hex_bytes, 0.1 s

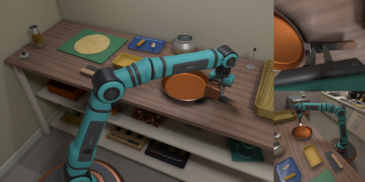R 350 958 1009, 0 100 0, 84 0 -54, 24. Camera 1034, -5 67 74, 100 7 0

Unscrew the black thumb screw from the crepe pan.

7F97FA801800800800FFF
